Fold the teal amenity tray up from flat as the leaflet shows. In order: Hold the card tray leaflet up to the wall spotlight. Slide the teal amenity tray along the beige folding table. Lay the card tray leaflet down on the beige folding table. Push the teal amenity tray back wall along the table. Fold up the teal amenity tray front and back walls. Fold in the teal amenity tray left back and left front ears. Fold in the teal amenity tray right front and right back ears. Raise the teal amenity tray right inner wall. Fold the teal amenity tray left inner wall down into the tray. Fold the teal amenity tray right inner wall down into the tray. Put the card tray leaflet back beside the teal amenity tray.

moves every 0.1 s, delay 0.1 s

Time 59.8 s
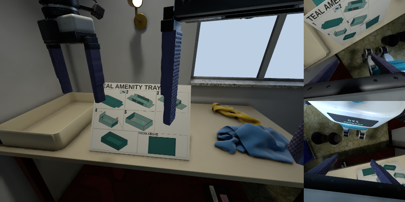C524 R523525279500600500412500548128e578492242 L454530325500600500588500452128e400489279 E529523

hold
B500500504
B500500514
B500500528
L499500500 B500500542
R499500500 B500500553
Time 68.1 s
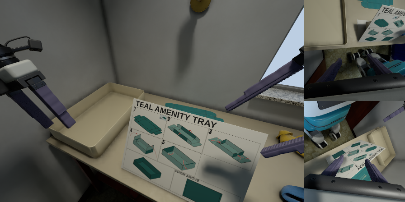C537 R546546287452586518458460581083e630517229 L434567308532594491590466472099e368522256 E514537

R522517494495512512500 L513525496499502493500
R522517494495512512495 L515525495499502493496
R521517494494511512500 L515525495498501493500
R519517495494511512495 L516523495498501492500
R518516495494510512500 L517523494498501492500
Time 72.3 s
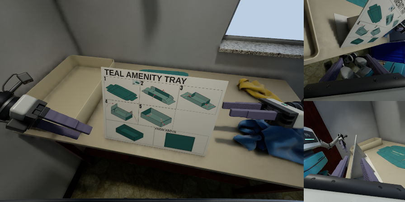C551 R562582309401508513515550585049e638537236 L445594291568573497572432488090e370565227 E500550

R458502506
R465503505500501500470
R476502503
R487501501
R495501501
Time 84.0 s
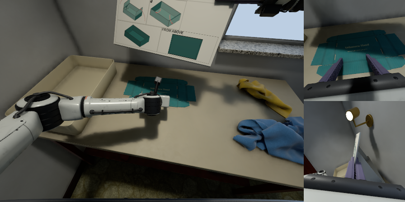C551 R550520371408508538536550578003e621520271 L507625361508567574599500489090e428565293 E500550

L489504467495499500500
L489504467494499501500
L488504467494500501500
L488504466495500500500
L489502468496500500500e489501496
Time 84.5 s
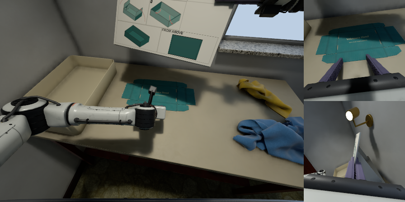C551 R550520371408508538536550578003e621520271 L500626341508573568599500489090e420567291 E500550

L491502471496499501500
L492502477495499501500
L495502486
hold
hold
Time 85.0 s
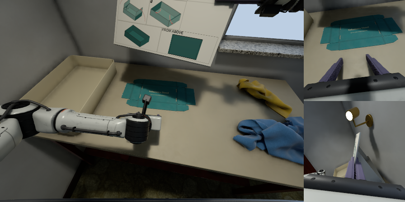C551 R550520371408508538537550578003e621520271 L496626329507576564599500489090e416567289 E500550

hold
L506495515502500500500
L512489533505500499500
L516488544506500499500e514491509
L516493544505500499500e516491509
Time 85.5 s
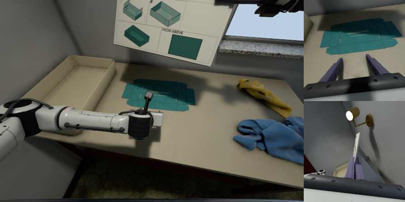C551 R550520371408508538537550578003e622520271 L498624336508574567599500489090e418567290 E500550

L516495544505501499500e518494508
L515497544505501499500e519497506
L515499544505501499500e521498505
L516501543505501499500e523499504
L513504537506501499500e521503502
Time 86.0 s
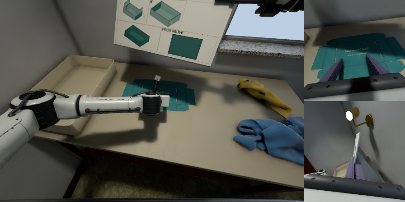C551 R550520371408508538537550578003e621520271 L507622360509568573599500488090e429564294 E500550

L510507529506501499500e517505500
L506509515
L502508505502500500500
L500505500
hold
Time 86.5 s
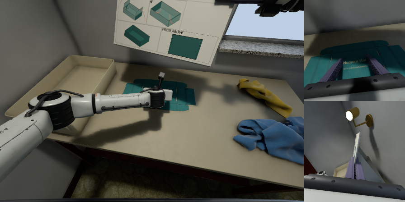C551 R550520371408508538537550578003e621520271 L511625373510562578599500488090e437565294 E500550

hold
hold
L499504497
L495504486497500500500
L490504474496500500500
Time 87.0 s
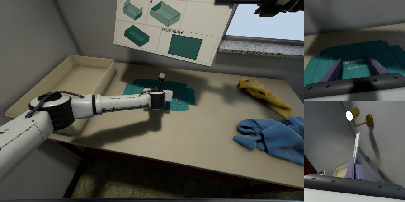C551 R550520371408508538537550578003e621520271 L511625372510561578599500488090e436566294 E500550

L488504468496500501500
L488504467495500501500e482500497
L488504467495500500500e483499497
L488504467495500501500e484500497
L488504466495500501500e485502496
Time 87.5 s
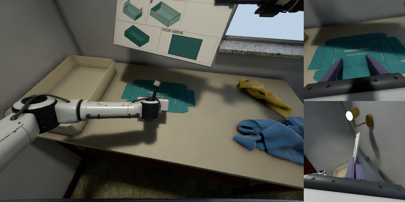C551 R550520371408508538536550578003e621520271 L506626357510566575599500487090e427566293 E500550

L488504466495500501500e485503495
L488504466495500501500e487503495
L488504466495499500500e487503495
L488504467495499501500
L488504466495500501500
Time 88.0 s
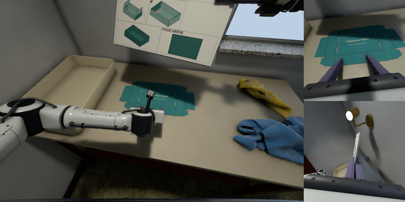C551 R550520371408508538536550578003e621520271 L499625338509571570599500487090e419567290 E500550

L488503466495500500500
L488504467495499501500
L490504471495499501500e493502496
L492502478e494499498
L495501486e497500499
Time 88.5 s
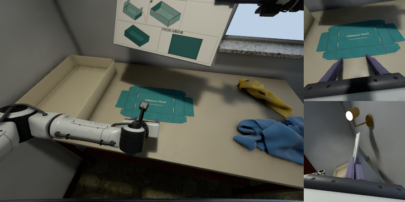C551 R550520371408508538537550578003e621520271 L494626322508576565599500487090e414569287 E500550

hold
L499501499499500500500
hold
hold
L504493516502500500490
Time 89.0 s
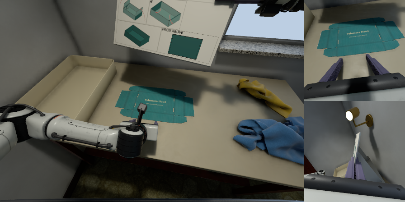C551 R550520371408508538537550578003e621520271 L493626320508577564599500487090e413569287 E500550

L509485534504500499485
L512485545504500499500
L512489546504501499486e510488509
L512493546e511488509
L512494546503501499496e514491508
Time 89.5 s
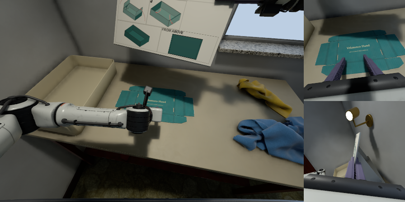C551 R550520371408508538537550578003e621520271 L498621340509573568599500487070e416565290 E500550

L512496546503500500500e516493508
L512497545503500500494
L512498546503501499500
L512499546503501499500
L512502546503501499500e524497505
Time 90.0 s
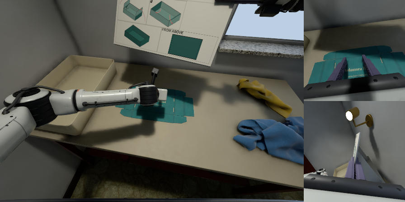C551 R550520371408508538537550578003e621520271 L505619365510570571599500487060e426561294 E500550

L512503544504501499500e527497505
L510506536505501499500
L507509526505501499500
L504506514
hold
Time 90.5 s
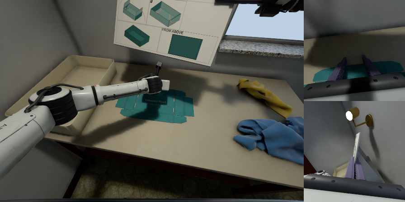C551 R550520371408508538537550578003e621520271 L509622384511565575599500486060e439562296 E500550

L500500500
hold
hold
L500503497
L500506495
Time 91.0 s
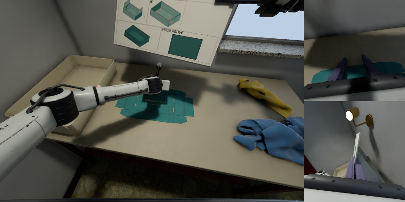C551 R550520371408508538537550578003e621520271 L510623384512564576599500485060e439562296 E500550

L499509496
L500509498
L500506499
hold
hold
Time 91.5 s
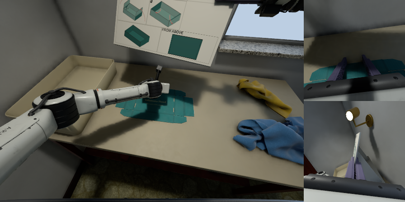C551 R550520371408508538537550578003e622520271 L510626383511564576599500485060e439564295 E500550

L500503496
L499502492
L496502483495500501500
L492502476492499501500e488495502
L490503474491499501500e485494501
L490503474491499501500e485496500
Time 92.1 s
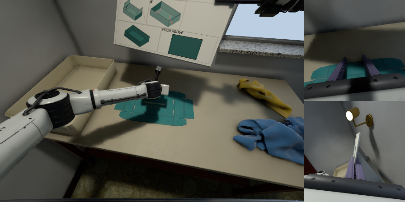C551 R550520371408508538536550578003e621520271 L509626379511567574599500485060e435563295 E500550

L489503474491499502500e487496500
L490503474491499502500
L490502474491499501500
L490503474491499501500
L490502474491499501500
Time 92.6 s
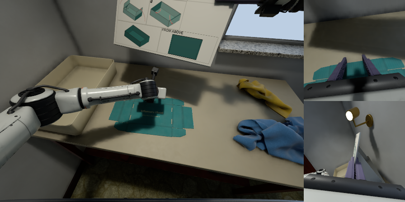C551 R550520371408508538536550578003e621520271 L503626364508578562599500487060e428562295 E500550

L490502474491499501500
L490502474491499502500
L490502475491499502500e492495500
L492502479493499501500
L494501485495499501500
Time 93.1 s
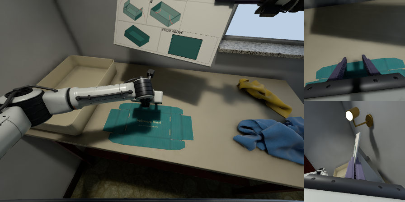C551 R550520371408508538537550578003e621520271 L497627350505587549599500489060e422560294 E500550

L497500494
L500498502498500500500
L500498504
hold
hold
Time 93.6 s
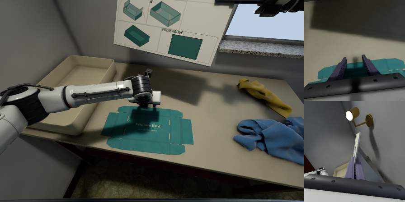C551 R550520371408508538537550578003e621520271 L496626347505589544599500490060e421560294 E500550

hold
R496518502
R492537503
R492547504
R492544504
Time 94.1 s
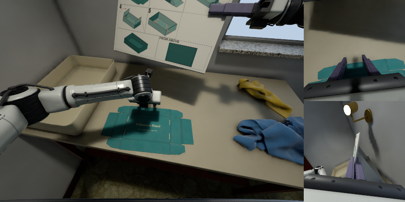C551 R548528372408507538537550578003e622524271 L496626347505589545599500490060e421560294 E500550

R491544503500499501500e494516509 L500499500
R491544503
R492545503
R493545503501499501500
R493544503
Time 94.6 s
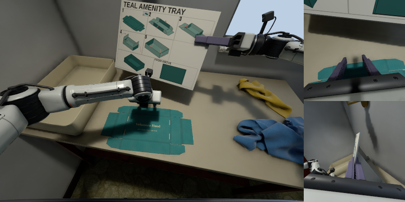C551 R543556374408507537536550579003e619534276 L496626347505589545599500490060e421560294 E500550

R493544503500500501500
R494544502
R495542501 L500500500499500500500
R497533501 L502498500493500501500
R499521500500500499537 L504496500487500502500
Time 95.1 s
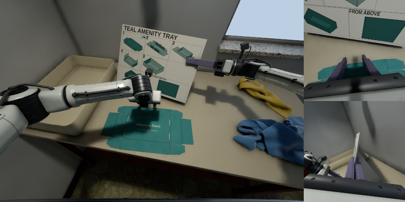C551 R540580375407507537535550579003e612548280 L496626347504590543599500490060e421560294 E500550

R500509500e496501505 L505494501484500502500
L505495500483500501500
L505495500483500501500
R502501499 L504495500483500502500
R509500496 L504495500486500502500
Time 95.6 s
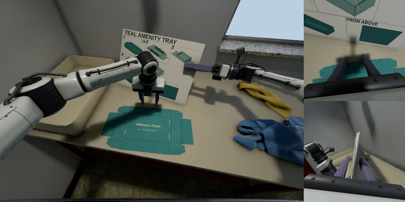C551 R540584375407508537536550579040e610550282 L498624348502599516599500490060e433555298 E500550

R519499493 L503496500489500501500
R532497487
R540497482500499499505
R530502473503499495500 L500500500
R515508467507498491500 L500500500500500500500
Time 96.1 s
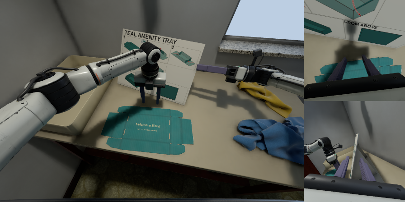C551 R555583369407509537536549579040e617548276 L499622348500600500599500489060e442553299 E500550

R506510466509498488500 L500500500
R502510468510497487500
R499510468510496486500e517485474
R497510467510496485504
R495509468510496486500
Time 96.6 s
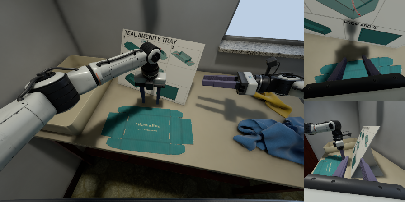C551 R557589350410524536541524588049e629542260 L499622348500600500599500489060e442553299 E500550

R493509469509495486500
R490509470509494486500
R489508471508494487500
R493504482505496492500
R498502494
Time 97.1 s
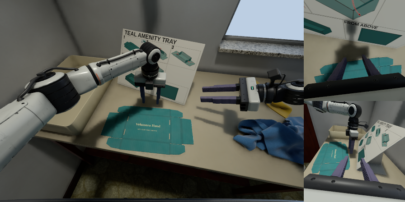C551 R552593334415541534536498593049e635537247 L499622348500600500599500489060e442553299 E500550

hold
hold
R493503487504497494500
R486508474508494488504
R484508471509493486500
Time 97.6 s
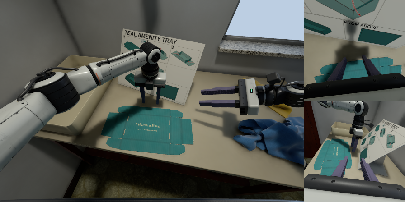C551 R550595330417545533532491594049e636537245 L499622348500600500599500489060e442553299 E500550

R483508472508492486500
R481509472508491486500
R480509472508491487500
R479508474507491487500
R479508476507491487504e497492511 Le500500500
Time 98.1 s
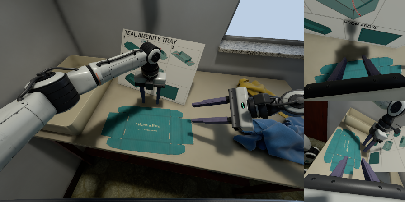C551 R540599314426560529513470595053e637535241 L499622348500600500599500489060e442553299 E500550

R478509476507490487500
R477508476507489487500
R477509477506489487500
R477508479506489487500
R476508480506489487500
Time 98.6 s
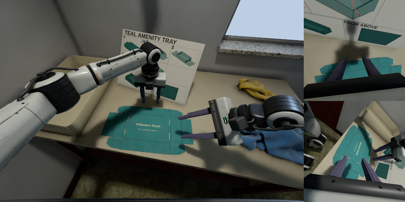C551 R527604301437574524485458590057e634531251 L499622348500600500599500489060e442553299 E500550

R476508480505488488503
R476508481505488488500e472493544
R476508482505487488500e465491546
R477508484504487488500
R478507485503487489500
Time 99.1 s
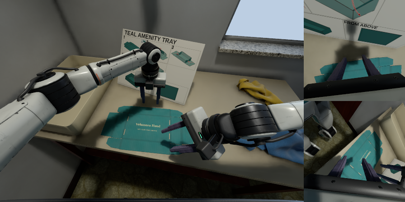C551 R514608291451585519455457578060e620527273 L499622348500600500599500489060e442553299 E500550

R479508486503487489500
R479508487502486488500
R480508489502486489500
R482507490502487490500
R483508491501486490500e453489516
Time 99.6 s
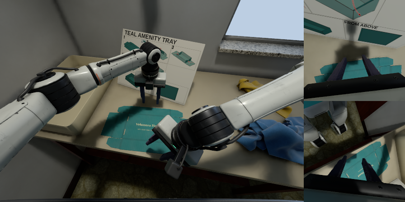C551 R504612284465593514431464563060e596523292 L500622348500600500599500489060e443553299 E500550

R484508493501485489500
R486508495500486490500
R488508496499486491500
R490508497499485491500
R491508499499485490500
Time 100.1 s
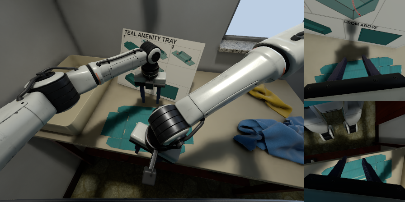C551 R495617281482598506410481539060e573518299 L499622348500600500599500489060e442552299 E500550

R493508501498485491500
R495508502498486492500
R498507503498487492500
R499506504498489494500
R500504503499494497500
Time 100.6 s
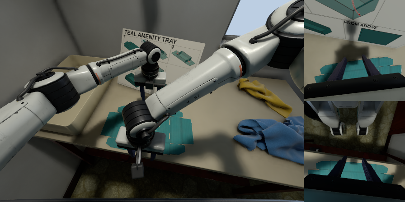C551 R492621282498600500401498514060e559520300 L499622348500600500599500489060e442552299 E500550

hold
R500500500
hold
R500501500 L500501500
R500507501500502500500 L500508499500498500500
R500514502500503500500 L500515498500497500500
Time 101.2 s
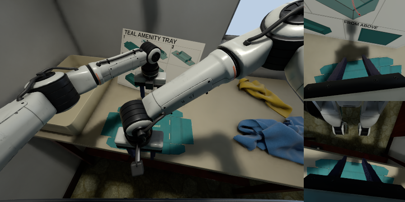C551 R492622282500600500401500511060e557521300 L499622348500600500599500490060e442552299 E500550

R500515502500503499500 L499515498500497500500e499505498
R500511501500502499500 L499511499500498499500e498503499
R499506500 L500505500e498501499
R500502500
hold
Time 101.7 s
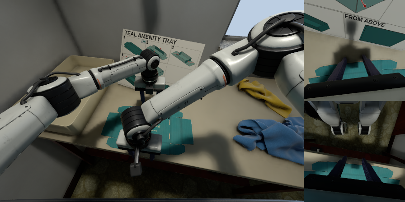C551 R492628283501600500401501515059e555525301 L499628347501600500600499493060e442555298 E500550

hold
R500500502 L500501498
R501500504 L500501496
R501500504500501499500 L499501496
R501499502500501500500 L499501497500499500500
R500499502501501503500 L500501498500498503500
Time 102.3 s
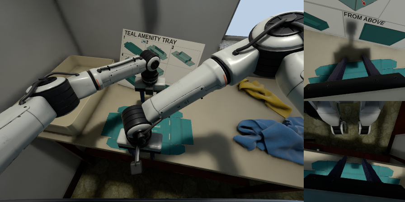C551 R492628284501600499401501515060e556525301 L499628346501600500600499493060e441555298 E500550

R500499502501501506500 L500500498499499506500
R501498503502501507500 L500499498499499507500
R501498503502500506500 L500499498500500507500
R501499504501498504500 L500500497500503504500
R501499504501495501500 L501501496499506501500
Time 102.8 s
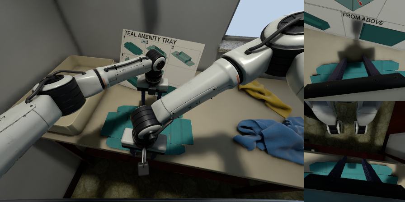C551 R492627284492600501401492515059e562524301 L499628346493600501600507495060e446554298 E500550

R501500504501494499500 L501502497499506499500
R500501502500494497500 L501502498499506497500
R500502501500496494500 L500503498498504495500
R500502502501499492500 L500503498498501493500
R500501503501502495500 L500503497498498495500
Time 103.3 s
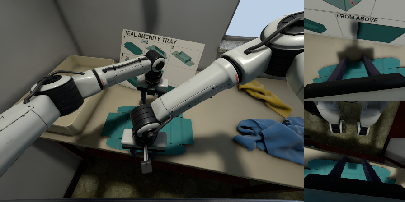C551 R493628284495600499400495506060e560524301 L499628346495600501599505486060e444555298 E500550

R500500504501504498500 L499501496499496498500
R500497504 L500498496
R500494504500501500500 L500495497
R500492505499501500500 L500493496500500500500
R501492505498501500500 L500493495502500500500
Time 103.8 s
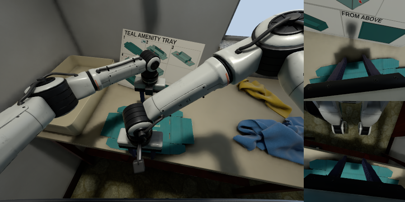C551 R493627284500600498401500510060e557524301 L499627346500600501599500490060e440556298 E500550

R501492507498500500500 L500494495502500500500
R501493508499500500500 L500494494501500500500
R501494509 L500495492
R501494511 L500496491
R501493513504501500500e500489498 L500495489
